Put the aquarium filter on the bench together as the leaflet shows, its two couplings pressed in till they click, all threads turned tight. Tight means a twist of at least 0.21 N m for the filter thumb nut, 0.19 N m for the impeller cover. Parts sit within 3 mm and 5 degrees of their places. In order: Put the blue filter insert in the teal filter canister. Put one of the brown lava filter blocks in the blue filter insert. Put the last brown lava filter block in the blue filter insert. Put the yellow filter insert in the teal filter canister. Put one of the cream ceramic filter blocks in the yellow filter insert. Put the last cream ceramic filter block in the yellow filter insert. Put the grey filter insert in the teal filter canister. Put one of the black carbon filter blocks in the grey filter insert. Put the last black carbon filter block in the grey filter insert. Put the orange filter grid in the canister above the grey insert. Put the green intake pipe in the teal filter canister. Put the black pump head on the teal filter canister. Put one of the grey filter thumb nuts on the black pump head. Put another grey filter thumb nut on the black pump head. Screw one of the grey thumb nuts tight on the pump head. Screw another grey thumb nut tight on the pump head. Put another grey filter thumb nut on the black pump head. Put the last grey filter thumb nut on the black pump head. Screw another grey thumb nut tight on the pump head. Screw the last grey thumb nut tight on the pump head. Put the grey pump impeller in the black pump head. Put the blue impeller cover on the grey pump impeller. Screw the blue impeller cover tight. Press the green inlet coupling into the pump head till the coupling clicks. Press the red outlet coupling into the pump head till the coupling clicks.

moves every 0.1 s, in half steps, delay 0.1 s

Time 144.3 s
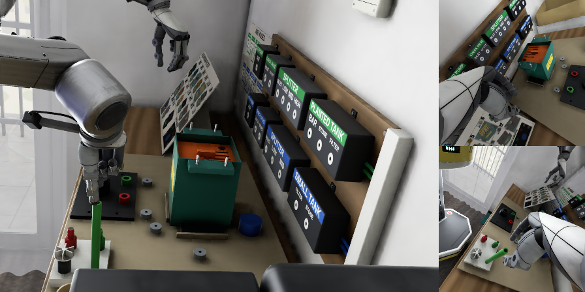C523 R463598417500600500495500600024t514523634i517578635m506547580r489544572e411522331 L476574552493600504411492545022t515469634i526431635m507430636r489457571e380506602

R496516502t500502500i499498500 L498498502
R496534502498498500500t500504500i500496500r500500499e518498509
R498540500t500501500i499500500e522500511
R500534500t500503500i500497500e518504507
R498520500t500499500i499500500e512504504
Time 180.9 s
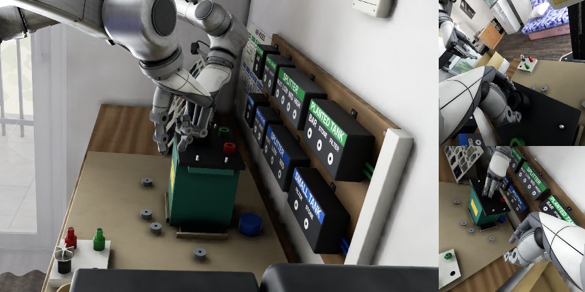C523 R494573418493600494573509567012t515531634i517571635m507547580r489543571e415501346 L504592488508600498538499593048t513482634i526418635m507418636r488453560e443532562

Lt500471493
Lt500471493
Rt499495501i500506502m500500505 Lt500471493
Rt497483502i500517502m499504522 Lt500471493
Rt495470501i502530501m497528546 Lt500471493
Rt495467498i505531498m497556546 Lt500471493
Rt496476496i508522497m501556528 Lt500471493m500515495
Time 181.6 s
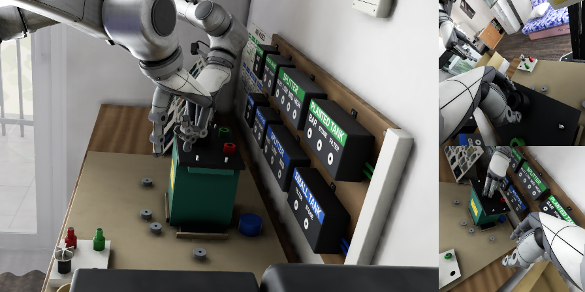C523 R494573418493600494573509567042t512513637i517590638m505553608r489543571e415501346 L504592488508600498538499593048t513482634i526418635m507418636r488453560e443532562

Rt498488497i507510498m503534506 Lt500471493
Rm503515500 Lt499471493
Rt500499500m501506500 Lt499471493
R498502504t501504501i500498501m500496501 L496498502t499478496i499511499m500511497
R506526514500494498500t501508501i500495500m500490500e528520503 Lt500492499i500504500m500504499
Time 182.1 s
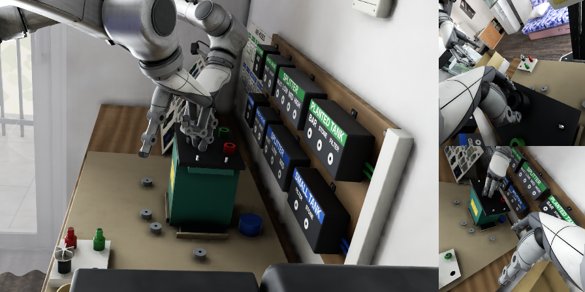C523 R494573418493600494573509567104t509489633i526612635m507612635r489543571e415501346 L504592488508600498538499593048t513482634i526418635m507418635r488453560e443532562

R515554524502484498500t502510501i500492500m500489500e550542502 L498496502500500500500t500501500i500499500m500499500
R525580535504478498500t501508501i500491500m500490500e566546512
R531596541504474496500t501505500i500491500m500490500e575540526 L498492502i499499500
R533604547504472496500i500490500m500489500e579540537 L496466504t500500499m500499500
R533604547506470496500t500502498i500490500m500489500e581548541 L492440510500496500500t500502500i500498500m500498500
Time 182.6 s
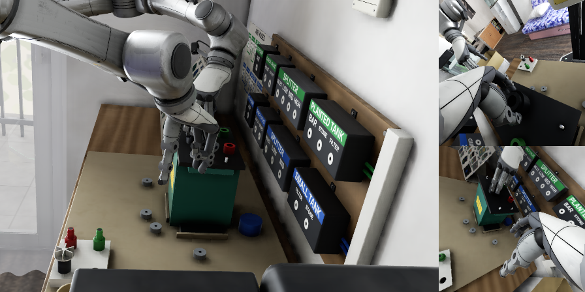C523 R500590425495600494562507578080t510502636i525600636m507596636r489543571e428510349 L504592488508600498538499593052t513484634i526415635m507416636r488453560e443532562

R531604545506470496500t501505500i500490500m500490500e579560540 L481434533502478500500i500498500r500501502
R531604545506472496500t501509500i500490500m500495500e577570540 L468444561502460502500t500501500i500499500r501503506
R531604547506472496500t502510500i500495500m500495500 L461458583502446502500t500499500r501503507
R531602545504474496500t502510500i500495500m500497500 L459472593502440502500r500502507e417448581
R521594531504482496500t502510500i500496500 L457480593502438502500t500499500r500500505e412450573
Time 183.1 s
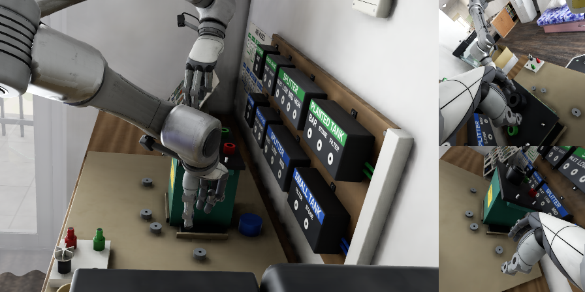C523 R510619438498600498539503592057t512511634i525584636m507583636r489543571e448526359 L499577500507600502511497599055t513485634i526414635m507415636r489456566e431520574

R509578516504490496500t500503500m500498500 L457480591502438504500r500500503e410456563
R502544506m500500499 L455478591502440504500e410462553
R498512500500498498500t500501500m500501500 L457478593502440504500r500500501e411466545
Rt500503500i500498500m500499500 L457480593502438504500
R498498502t501509499i500496499m500496499r500501498 L459480593502438506500
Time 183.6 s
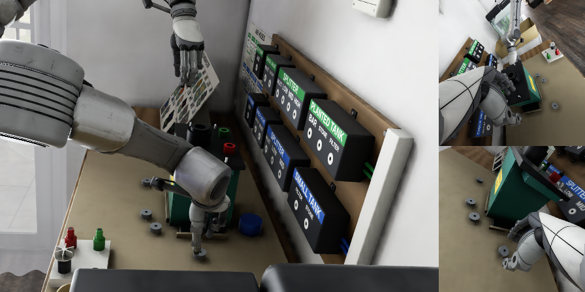C523 R513636442500600499530501596047t513517634i525581636m507580635r489543571e455539364 L487572526501600506454496589054t513485634i526414635m507415636r489456571e404507592

Rt500502500i500501500m500501500r500500501 L459480593502438506500
Ri500502500m500502500r500500501 L463486589502440504500e425494528
L470510571502454504500e447502522
L478530547502468504500e473510517
L489524524502484502500e494506506
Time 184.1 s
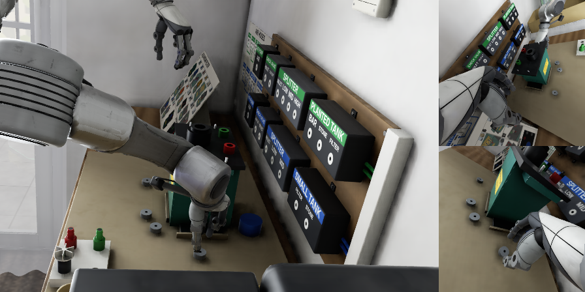C523 R513635442500600499529501596043t514521634i525580635m507581635r489543571e456539364 L477570549494600504415493551054t513485634i526414635m507415636r489456571e381505602

hold
R498498498
hold
hold
hold
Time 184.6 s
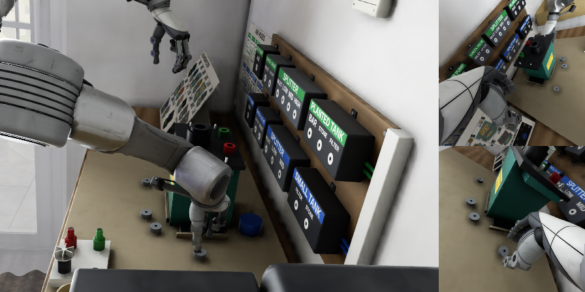C523 R513635442500600499530501596043t514521634i525580635m507581635r489543571e456539364 L476573552493600504411492545054t513485634i526414635m507415636r489456571e379506603

L500500498
hold
hold
hold
R498516500t500502500i500499500m500499500
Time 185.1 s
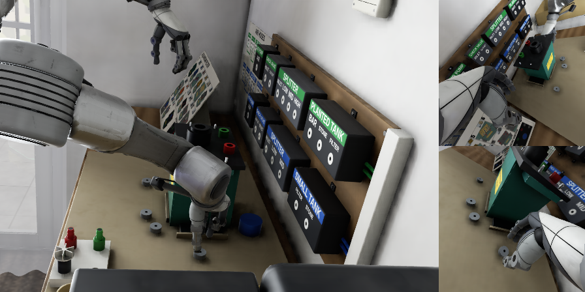C523 R513635442500600499530501596043t514521634i525580635m507581635r489543571e456539364 L476573552493600504411492545054t513485634i526414635m507415636r489456571e380506603

R498534500502500500500t500503500
R500542500t501508499i500496500m500497500r500500498
R500536500t500501500i500499500m500500501r501500500
R498520500t500498500m500499500
R496504500500500498500r500500501
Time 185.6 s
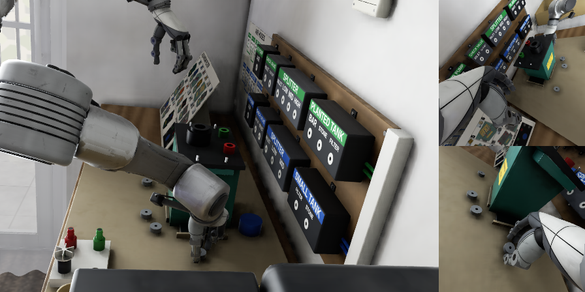C523 R513644442499600500529500596037t514526634i525578635m507579636r490543571e457545365 L476573552493600504411492545054t513485634i526414635m507415636r489456571e380506603

hold
hold
Rt500501500i500499500m500499500
Rt501505500i500495500m500495500
hold
Ri500495500m500495500
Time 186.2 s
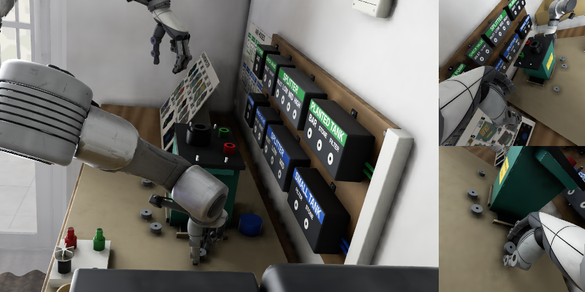C523 R513644442500600500529500596036t514525634i525577635m507577635r489543571e457545365 L476573552493600504411492545054t513485634i526414635m507415636r489456571e380506603

Rt500503500i500495500m500495500
Rt500503500i500495500m500496500
Rt501503500i500495500m500495500
Rt501504500i500495500m500495500
Rt500499500i500495500m500501500
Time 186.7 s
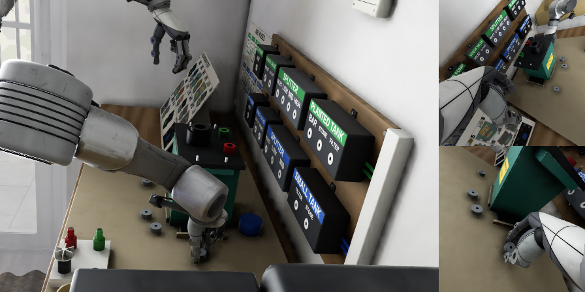C523 R513644442500600500529500596023t515530634i525569635m507569635r489543571e457545365 L476573552493600504411492545054t513485634i526414635m507415636r489456571e380506603

Ri500495500m500501500
Rt500505499i500499499m500497499
Rt501513497i499497498m500493498r500500497
R498494498t501512497
R498468498t501512497i499496499m500494498r500500497e496486498
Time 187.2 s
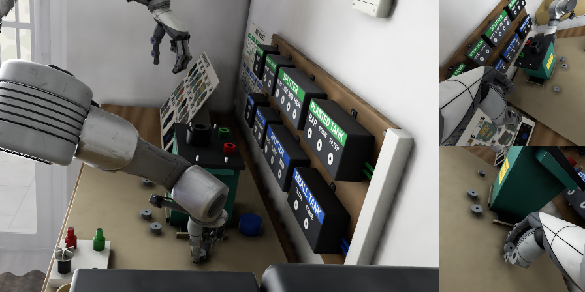C523 R513644442500600500529500596020t515530634i526565635m507568635r489543571e457545365 L476573552493600504411492545054t513485634i526414635m507415636r489456571e380506603

R498438500t501512498i499495499m500493498r500500497e490470494
R498418500t501511497r500500497e484464490
R498412500t501511497m499493497r500500497e482462489
R496410500t501513496i499494498m499492496r500501497
R498408500t501515496i499493498m499491496r500501497
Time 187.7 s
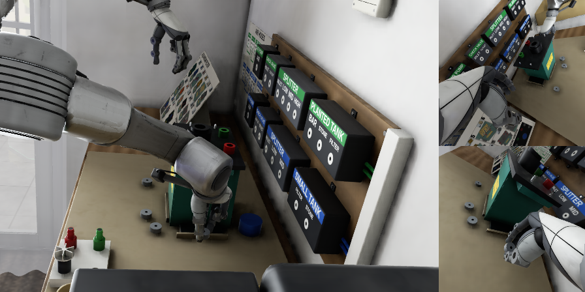C523 R513628442501600500530500596019t515531634i525565635m507568636r489543565e454536362 L476573552493600504411492545054t513485634i526414635m507415636r489456571e380506603

R498408498t501517495r500501497
R496408504500496502500t501517496e488470500
R491412520500480500500t501517495r500501498e500482510
R487418538500462500500t501516495e515500522
R480432549500448502500t501516495i499493497r500502499e531512539
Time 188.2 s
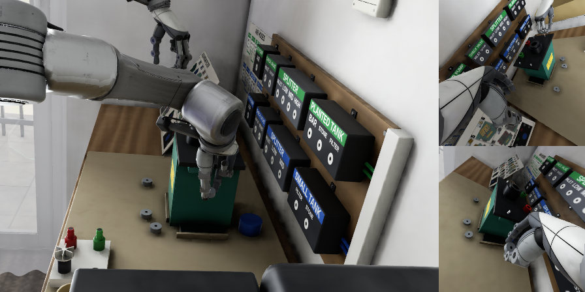C523 R512603444501600500523499597019t515532634i526565635m506568635r489545561e449527360 L476573552493600504411492545054t513485634i526414635m507415636r489456571e380506603

R478446557500440502500t501516495e540516555
R478452559500438502500t501516495e544516567
R478456557500440502500t501516495e542516571
R478482549500448500500t501516495e538520567
R483512537500460500500t501516495m500491496
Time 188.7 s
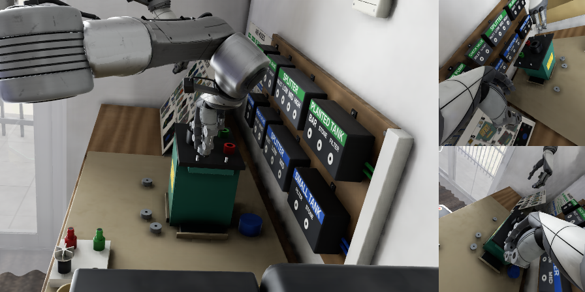C523 R508589457500600500476500597019t515532634i526565635m506568635r489547560e457530373 L476573552493600504411492545054t513485634i526414635m507415636r489456571e380506603

R491516520500478502500t501516495
Rt500516495
Rt500516495
Rt500516495
Rt500516495
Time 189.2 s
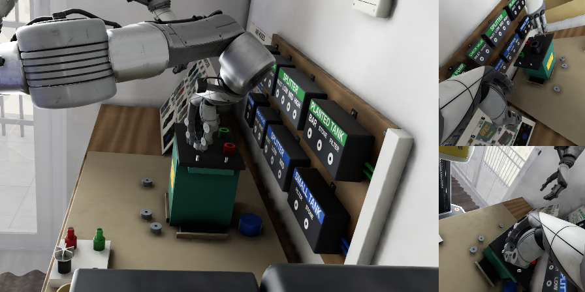C523 R505590464500600500453500588019t515531634i526565635m506568635r489547560e461533380 L476573552493600504411492545054t513485634i526414635m507415636r489456571e380506603

Rt500516495
Rt500516495
R498500498t500516495i499494498
Rt500516495
Rt500516495
Rt500516495
